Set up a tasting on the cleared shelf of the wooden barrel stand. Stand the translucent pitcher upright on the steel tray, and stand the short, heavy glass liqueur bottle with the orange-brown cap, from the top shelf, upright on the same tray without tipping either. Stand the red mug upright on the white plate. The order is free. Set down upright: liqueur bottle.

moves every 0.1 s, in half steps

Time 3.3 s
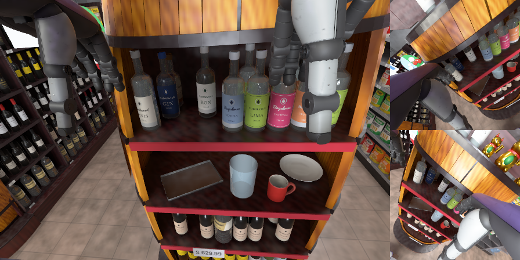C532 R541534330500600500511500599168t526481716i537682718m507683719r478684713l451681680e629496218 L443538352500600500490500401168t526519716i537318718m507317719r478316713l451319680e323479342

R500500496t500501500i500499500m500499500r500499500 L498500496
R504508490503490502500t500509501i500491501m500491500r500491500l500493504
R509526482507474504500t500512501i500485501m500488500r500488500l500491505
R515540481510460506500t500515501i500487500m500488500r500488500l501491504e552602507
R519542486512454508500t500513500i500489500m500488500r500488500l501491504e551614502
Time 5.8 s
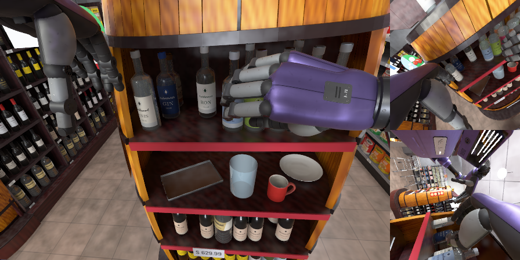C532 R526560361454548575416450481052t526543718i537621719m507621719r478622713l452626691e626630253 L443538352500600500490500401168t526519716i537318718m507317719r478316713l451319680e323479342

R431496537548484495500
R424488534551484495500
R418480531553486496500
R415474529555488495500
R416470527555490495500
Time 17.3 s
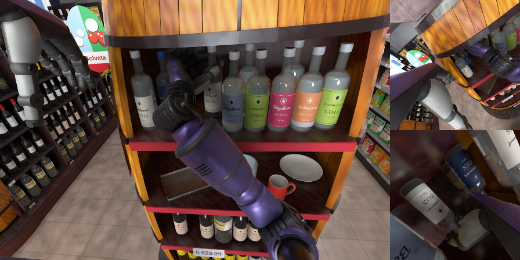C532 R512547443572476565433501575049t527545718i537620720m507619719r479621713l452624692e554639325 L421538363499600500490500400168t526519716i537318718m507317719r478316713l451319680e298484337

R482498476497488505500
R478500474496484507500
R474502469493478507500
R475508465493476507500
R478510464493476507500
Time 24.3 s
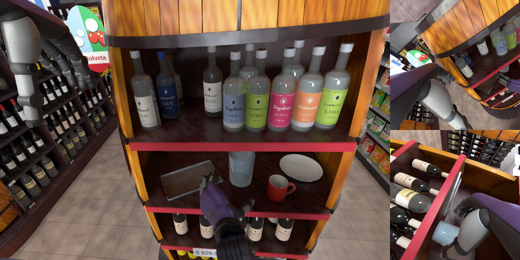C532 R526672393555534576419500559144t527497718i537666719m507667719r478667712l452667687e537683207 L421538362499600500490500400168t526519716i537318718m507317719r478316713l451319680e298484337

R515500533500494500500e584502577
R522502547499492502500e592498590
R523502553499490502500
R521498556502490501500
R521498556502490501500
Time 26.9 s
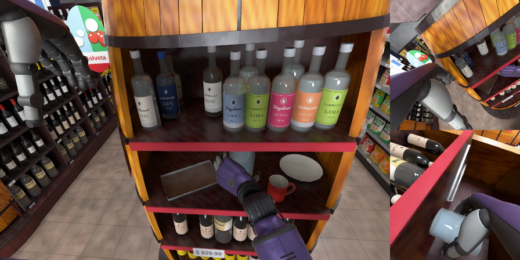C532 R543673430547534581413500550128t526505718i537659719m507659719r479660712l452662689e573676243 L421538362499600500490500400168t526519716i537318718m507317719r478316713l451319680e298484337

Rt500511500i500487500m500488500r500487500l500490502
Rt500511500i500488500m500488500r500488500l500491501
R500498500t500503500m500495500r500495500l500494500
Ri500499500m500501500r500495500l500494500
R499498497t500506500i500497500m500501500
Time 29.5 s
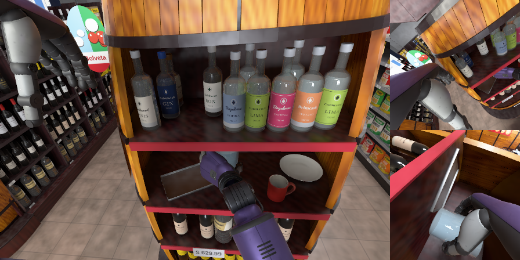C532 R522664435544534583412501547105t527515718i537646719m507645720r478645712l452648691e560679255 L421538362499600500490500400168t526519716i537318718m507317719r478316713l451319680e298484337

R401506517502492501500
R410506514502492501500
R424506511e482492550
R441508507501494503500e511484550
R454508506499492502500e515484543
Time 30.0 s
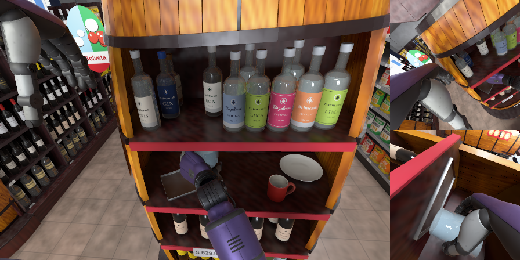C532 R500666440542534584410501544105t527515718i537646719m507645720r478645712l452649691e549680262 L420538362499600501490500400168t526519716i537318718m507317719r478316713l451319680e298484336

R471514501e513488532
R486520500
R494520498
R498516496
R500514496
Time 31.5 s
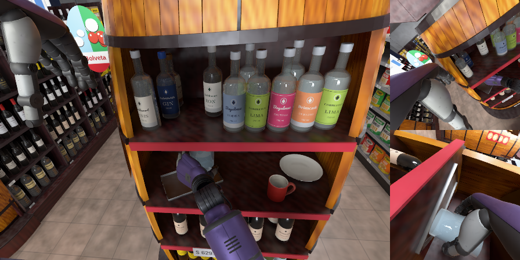C532 R496672440539534585409500541108t526512718i537647719m507647720r478646712l452650691e549680262 L421538362499600500490500400168t526519716i537318718m507317719r478316713l451319680e298484337

Rt500496500i500504500m500505500r500505500l501501501
Rt501494500i500508500m500508500r500509500l500509499
Rt501498500i500506500
hold
Rt500501500
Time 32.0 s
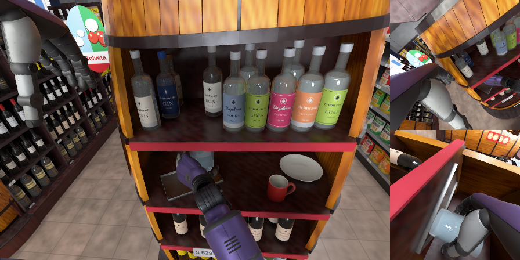C532 R496672440539534585409501541121t526508718i537655719m507655720r478656712l452658690e550680262 L421538362499600500490500400168t526519716i537318718m507317719r478316713l451319680e298484337

R498498496t500496500i500505500m500505500r500505500l499505498
R494498487t500490500i500510500m500510500r500510500l499510496
R491498477i500509500
R488496471l499507497
R485496467e505498503
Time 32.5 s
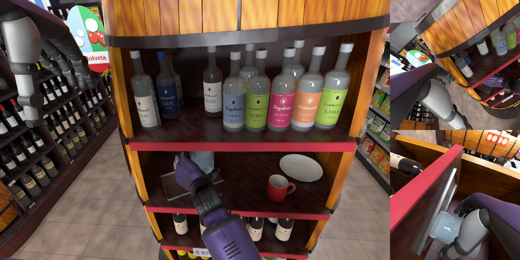C532 R494672436539534586409500541141t526498718i537665720m507665720r478666713l452665688e549681259 L421538362499600500490500400168t526519716i537318718m507317719r478316713l451319680e298484337

R481494459e517496504
R479498451e508500495
R474498441500500500500e492506483
R470496436
R471494438
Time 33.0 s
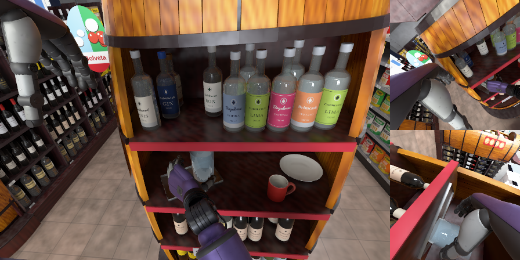C532 R487671422538534586409499541141t526498718i537665720m507665720r478666712l452664688e550682250 L421538362499600500490500400168t526519716i537318718m507317719r478316713l451319680e298484337

R478496453
R488500474
hold
hold
hold
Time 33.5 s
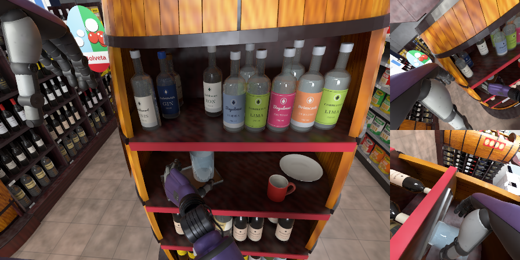C532 R486671418539534586409500541141t526498718i537665720m507665720r478666712l452664688e547684245 L421538363499600500490500400168t526519716i537318718m507317719r478316713l451319680e298484337

R516500482500502500500t500504500i500496500m500496500r500495500l500495502
R537502469500504500500t500511500i500488500m500489500r500487500l500494502
R557504458500506500500t500511500i500488500m500488500r500487500l500495502
R571506455497508501500t500511500i500489500m500489500r500494500l499496501
R581508452497510501500t500502500i500499500m500499500r500496500l500496501
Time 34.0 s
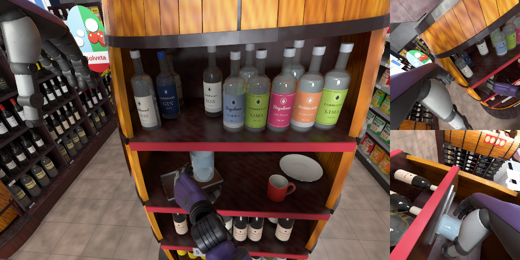C532 R499672409542536584411499545113t527512718i537651720m507651720r478653712l452656691e554683236 L421538362499600500490500400168t526519716i537318718m507317719r478316713l451319680e298484337

R588510452497512501500t500508500i500496500m500498499l500497500e530492460
R592510452498514499500t500499500i500500499e528492461
R593508455497514498500t500505500i500496500m500497500e526490467
R595508459497514498500t500500499i500499500
R596508462496516500500t500505500i500497501
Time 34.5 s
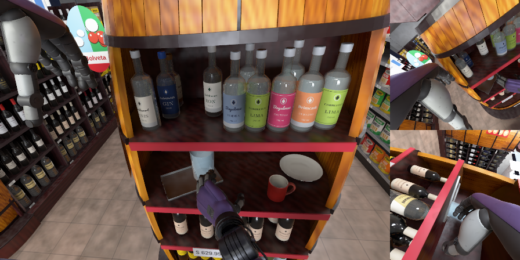C532 R523675397548538579415499552107t527516717i537648719m507649719r478650712l452654691e566678219 L421538362499600500490500400168t526519716i537318718m507317719r478316713l451319680e298484337

R597510463496516500500t500499500i500501500
R597508463497516498500
R597508463498516499500
R596508464498516499500
R592508471497516498500e510494492
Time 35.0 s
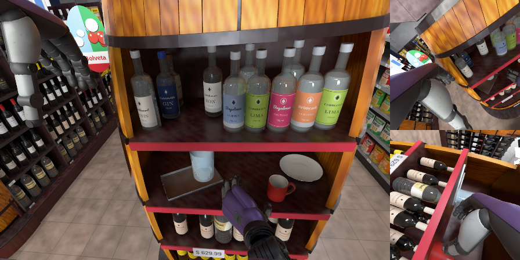C532 R549677388555541573421499561108t527515718i537649719m507649719r478650712l452654691e577671205 L421538362499600500490500400168t526519716i537318718m507317719r478316713l451319680e298484337

R585508478497516498500e505500503
R571506489497514498500e503504518
R554504497498512499500
R532502499
hold
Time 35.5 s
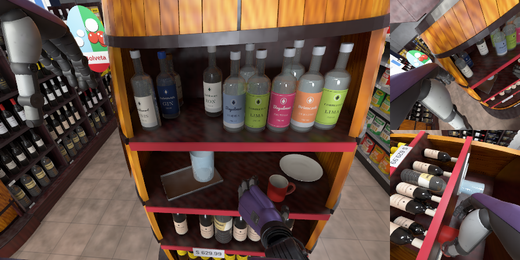C532 R564679387560543568425499566108t526515718i537649719m507649719r478650712l452654691e580668201 L421538362499600500490500400168t526519716i537318718m507317719r478316713l451319680e298484337

hold
hold
R512500510
R528504527
R541506540498500499500
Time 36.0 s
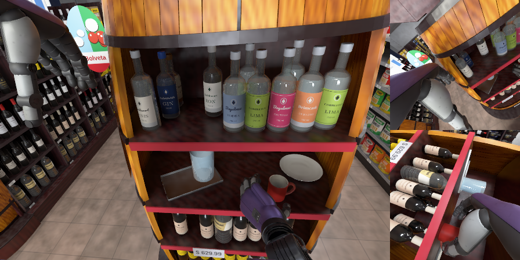C532 R567679390561542567426500567108t527515718i537649719m507649719r478650712l452654691e581669204 L421538362499600501490501400168t526519716i537318718m507317719r478316713l451319680e298484337

R545504545
R542500541500500500500
R537498535t500504500i500496500m500496500r500496500l500495500
R528498527t500505500i500495500m500495500r500495500l500494500
R521500518t500505500i500495500m500495500r500495500l500495500
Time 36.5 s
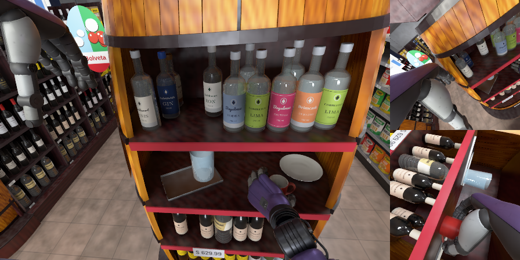C532 R576680400562542566427501568101t527518718i537646719m507646719r478647712l452649691e588667214 L421538362499600501490501400168t526519716i537318718m507317719r478316713l451319680e298484337

R511498509t499500500i500499500m500499500r500496500l500497500
Rt500504500i500497500m500499500
R500498496t500502500m500498500
Rt500505500i500497500
Rt499500500i500499500m500499500
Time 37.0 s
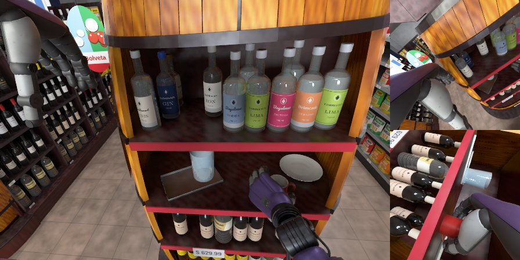C532 R578680402561542567426501567092t526523718i537641719m507642719r478643712l452646691e590666215 L421538362499600500490500400168t526519716i537318718m507317719r478316713l451319680e298484337

Rm500499500
R499500497t500507500i500492500m500491500r500492500l500491500
R499502497500498500500t500512500i500488500m500488500r500488500l500488500
R499502497t500511500i500488500m500488500r500488500l500488500
R499500497t500503500i500495500m500495500r500495500l500495500
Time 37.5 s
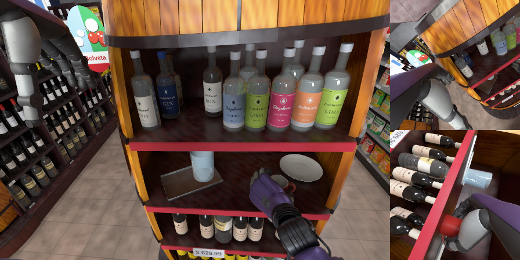C532 R578680402561542567426501567072t526532718i537630720m507630720r478630713l452632691e591665215 L421538362499600500490500400168t526519716i537318718m507317719r478316713l451319680e298484337

Ri500499500m500500499r500495500l500496500
Rt501508498i500496499m500499499
Rt501516498i500493499m500497499
Rt502518497i500492498m500496499
Rt501518497i500490498m500494499r500498500l500499500
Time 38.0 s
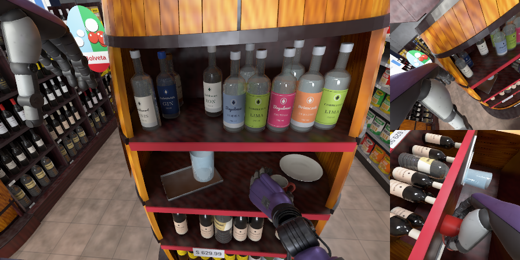C532 R578680402561542567426501567070t526534717i537630719m507630719r478627713l452630691e591665215 L421538362499600500490500400168t526519716i537318718m507317719r478316713l451319680e298484337

Rl500498500
R499494497t501517498i500489499
R499488497502500501500r500497499
R499478497
R500470496
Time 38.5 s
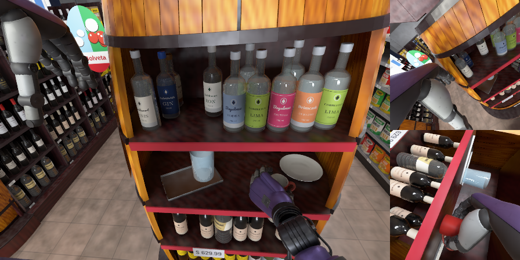C532 R578678402561542568426500567070t527533718i537630719m507629719r478626712l452628691e591665215 L421538362499600500490500400168t526519716i537318718m507317719r478316713l451319680e298484337

R499466497
R499466497
R499472497
Re497506534
hold
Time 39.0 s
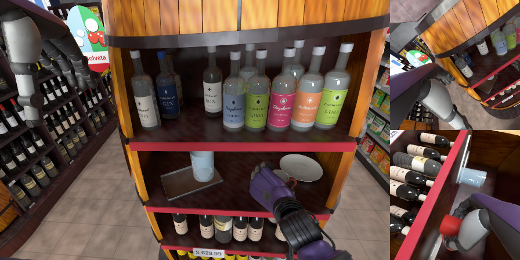C532 R578672402560542567426500567070t527533718i537630719m507629719r478626712l452628691e594663218 L421538362499600500490500400168t526519716i537318718m507317719r478316713l451319680e298484337

hold
hold
hold
Rt499518497r500499500
R500496496
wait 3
R512496510500504500500
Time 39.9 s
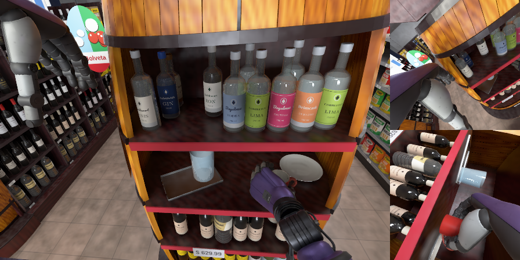C532 R578672402561542567426500567070t527533718i537630719m507629719r478626712l452628691e593664217 L421538362499600500490500400168t526519716i537318718m507317719r478316713l451319680e298484337

R527494524500506500500
R542490539500508500500
R552490545500512500500
R562490556500514500500
R568488565500514500500t498517497
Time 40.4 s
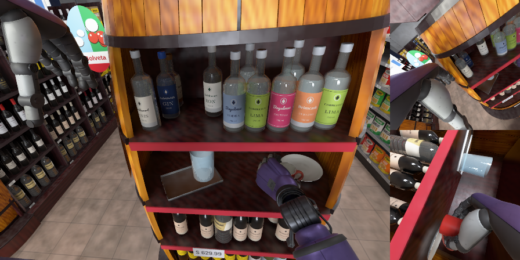C532 R590671413567542561433501574070t527533718i537630719m507629719r478626712l452628691e592666230 L421538362499600501490501400168t526519716i537318718m507317719r478316713l451319680e298484337

R575488569502516501500e483508605
R576490570502516501500e475508605
R573496568503516499500e478504602
R570496566504514498500e479498596
R559502557503510499500
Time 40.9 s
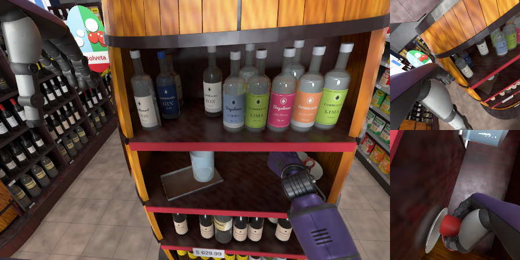C532 R611670432576543548446501584070t526533718i537630719m507629719r478626712l452628691e587667253 L421538363499600501491501400168t526519716i537318718m507317719r478316713l451319680e298484336

R549502546503508499500
R538506534503506499500
R528510523504504498500
R517516511
R505520503503500499500
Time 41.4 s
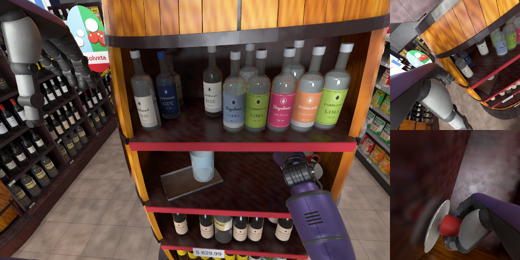C532 R621673442580543543452501588070t526533718i537630719m507629719r478626712l452628691e584667263 L421538363499600501490501400168t526519716i537318718m507317719r478316713l451319680e298484336

R499520497
R498518496
R499514494
R499510497
hold
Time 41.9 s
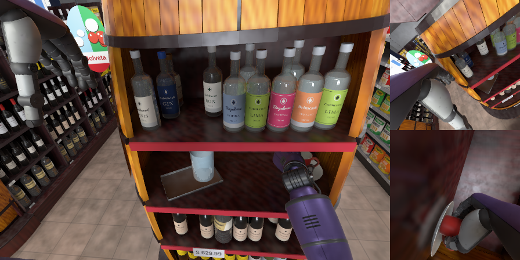C532 R621678442580542544452500588070t526533718i537630719m507629719r478626712l452628691e582668261 L421538362499600500490500400168t526519716i537318718m507317719r478316713l451319680e298484337

hold
hold
R500498496t500513498i499492499m500497500
Rt500504500i500497500m500499500r500499500
Rt500499500i500501500m500501500r500501500l500501500
Rt500498500i500502500m500502500r500502500l500503500
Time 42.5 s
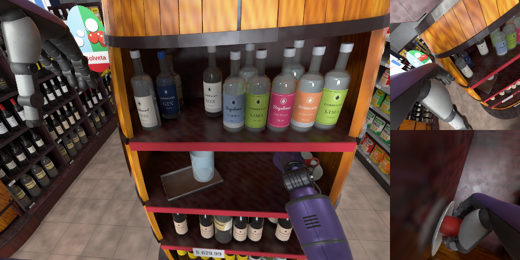C532 R621679442579542544452500588073t526531718i537631720m507630719r478627713l452629691e582668261 L421538362499600500490500400168t526519716i537318718m507317719r478316713l451319680e298484337

Rt500497500i500503500m500503500r500504500l500504500
R498498496t500496500i500504500m500504500r500505500l500505500
Rt500495500i500505500m500506500r500509500l500511500
Rt500497500
Rr500505500
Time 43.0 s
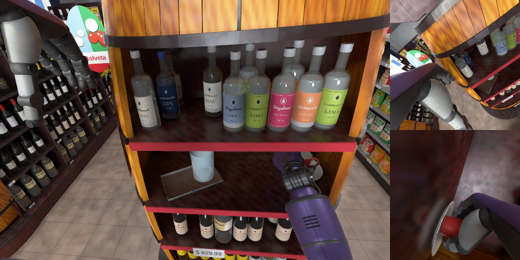C532 R621678442579542544452500588085t526526718i537637720m507638719r478638713l452641691e582668261 L421538362499600500490500400168t526519716i537318718m507317719r478316713l451319680e298484337

hold
R498498496t500497500i500503500m500503500r500504500l500503500
R489498491t500490500i500511500m500510500r500510500l500509500
R477496483
R468496480
R460494477l500502500
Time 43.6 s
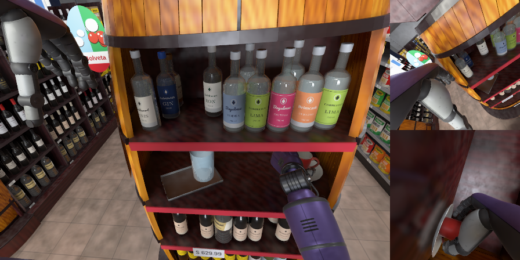C532 R617678439579542544451500587105t526517718i537647720m507647719r478648713l452651691e581669259 L421538362499600500490500400168t526519716i537318718m507317719r478316713l451319680e298484337

R450494470r500501500
R438494463
R438496456500500500500e456522495
R445494448501498498500
R455498433501496498500
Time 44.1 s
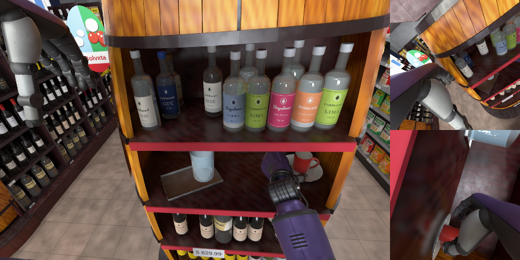C532 R602677429578542546450500586106t526516718i537648720m507647719r478649713l452652691e573675250 L420538363499600500490500400168t526519716i537318718m507317719r478316713l451319680e299484337

R464498415501494498500
R472498399499492497500
R476498390499490497500
R478502386498492499500
R481504386498494499500
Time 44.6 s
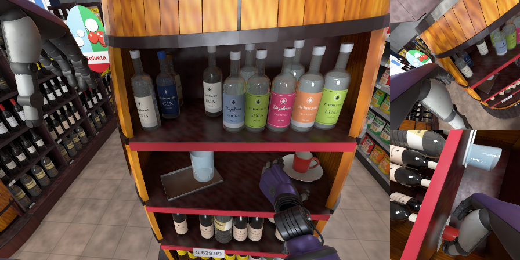C532 R593676404574540555441499581106t526516718i537648720m507647719r478649713l452652691e580672220 L421538362499600500490500400168t526519716i537318718m507317719r478316713l451319680e298484337

R482504387499494497500
R482504387498494496500e501478413
R482508391498496496500e495478419
R481512396498496496500e483482423
R484522402498496496500e471486427
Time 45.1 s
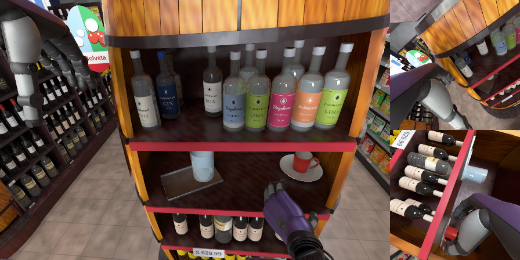C532 R587677376568538562433498574106t526516718i537648720m507647719r478649713l452652691e583661186 L421538362499600500490500400168t526519716i537318718m507317719r478316713l451319680e298484337

R485530412498496496500e470484436
R489536431498498496500e472490458
R492538452499500497500e476502482
R496528473e486516510
hold
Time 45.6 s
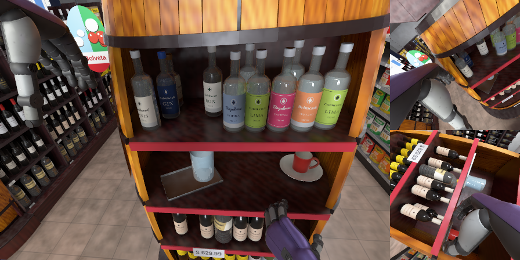C532 R584685360565537566429498571106t526516718i537648720m507647719r478649713l452652691e576654167 L421538362499600500490500400168t526519716i537318718m507317719r478316713l451319680e298484337

R499500497
R499500497
Lt500498501i500502501m500502500r500503500l500502501
L498496499496510500500t500490501i500511501m500511500r500511500l500508504
L496492502491524499500t500489501i500513501m500512500r500512500l500508504
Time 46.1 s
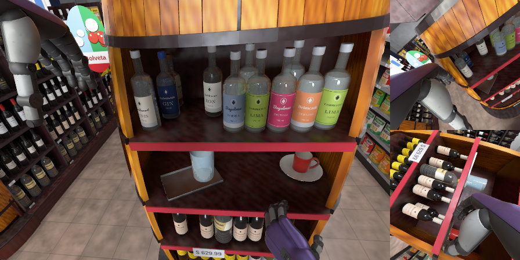C532 R584686360566537565430499572106t526516718i537648720m507647719r478649713l452652691e575655167 L421538362499600500488499401165t527514717i537323720m507321719r478321713l451323682e298485337

L492488505488536500500t500486501i500511500m500512500r500512500
L491488504488542500500t500487500i500511500m500512500r500512500
L492486497491544499500t499488500i500511500m500512500r500512500l500502501e467562529
L497486493494546498500t500489500i500511500m500512500r500512500e474558526
L499486487498546499500t500488500i500511500m500512500r500512500l500502501
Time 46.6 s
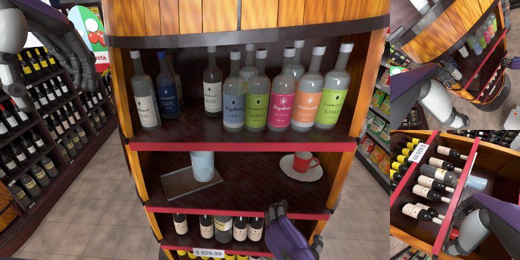C532 R584685360566538565430499572106t526516718i537648720m507647719r478649713l452652691e575654167 L419535363496600492450491414124t526493718i537344720m507342719r478342713l451329685e289497341

L500492486501546498500t500489500i500511500m500512500r500512500l500503501
L502494485505546496500t500490500i500511500m500512500r500512500l501503502
L508498484508546495500t500491500i500511500m500512500r500512500l501506503
L511502483509546496500t500491500i500511500m500512500r500512500l501512505
L514508483512544496500t500491500i500512500m500512500r500512500l500513504e491554525
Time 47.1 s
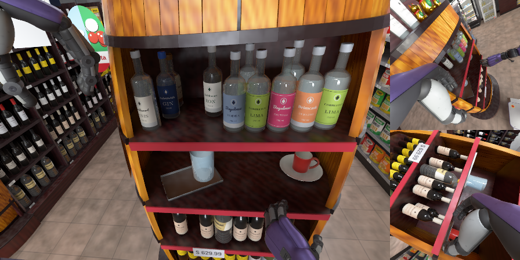C532 R584686360566538565430500572106t526516718i537648720m507647719r478649713l452652691e575655167 L420534360494600501417496444087t526476718i537362720m507363719r478363713l452338689e286508346

L517512485514542493500t500491500i500512500m500512500r500512500e489556521
L518514487517542492500t500491500i500513500m500512500r500511500l500511500
L520518491520542491500t500491500i500506500m500505500r500505500l500511500
R499498497 L524520492523540491500t500491500i500504500m500504500r500503500l500511500
L529524495524538489500t500501500i500503500m500501500l500513500
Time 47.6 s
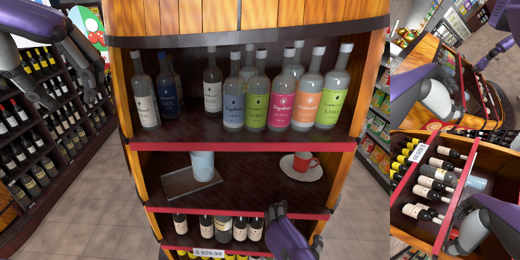C532 R584686360566538565430500572106t526516718i537648720m507647719r478649713l452652691e575655167 L426539360504598521402508481058t526462718i536377720m507377719r478376713l452358691e282519349

L533524497526536488500t500495499i500506499m500504500l500517500
L536526499527534487500t500496500i500500499m500501500r500501500l500502500e496570521
L539528501530534486500t500492499i500502499m500501499l500504500e495570518
L546530506533532485500t500501500i500497500m500499500l500501500
L551532509533530485500t500501500l500506500
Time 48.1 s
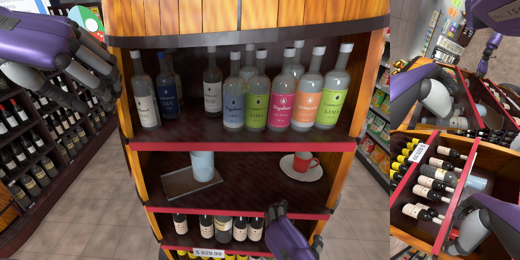C532 R584685360566538565430500572106t526516718i537648720m507647719r478649713l452652691e575654167 L437545363524587544403518517050t526456717i536381719m507380719r478378713l452371691e280532353

L557534515534528484500t500501501i500498501
L564536519537526483500
L568536520540522483500t500499500
L572536517540520483500
L576532515541520481500
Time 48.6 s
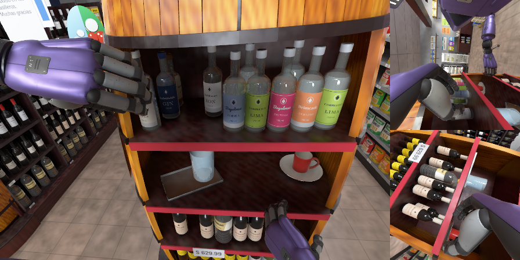C532 R584685360566538565430500572106t526516718i537648720m507647719r478649713l452652691e575654167 L456553371545563564412519544052t526457718i536379720m507379719r478378713l452374691e284550359

L577528514542518482500
L573524511541514484500
L571516508540512485500
L569508504540510485500
L566500504539506484500
